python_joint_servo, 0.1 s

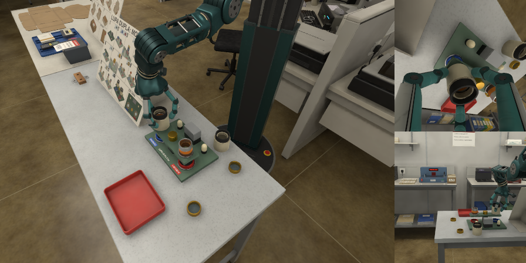R joints 15 40 49 -25 -90 -87, 570 -136 105, 8 25 -97, 29 92 26, 54, tips 0 -35 151, 29 17 152, -32 18 152. Torso joints 829. Base. Camera 963 222 588, -60 -34 -73, -50 87 1
arm.servo_j([0.253, 0.703, 0.848, -0.437, -1.577, -1.513])
arm.gripper.move(0.054)
arm.move_thumb(0.000, -0.035, 0.151)
arm.move_index(0.029, 0.017, 0.152)
arm.move_middle(-0.032, 0.018, 0.152)
torso.move(0.829)
base.move(0.000, 0.000, 0.000)

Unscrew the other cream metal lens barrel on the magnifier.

arm.servo_j([0.253, 0.698, 0.855, -0.437, -1.575, -1.508])
arm.gripper.move(0.055)
arm.move_thumb(0.000, -0.037, 0.151)
arm.move_index(0.031, 0.018, 0.152)
arm.move_middle(-0.030, 0.018, 0.152)
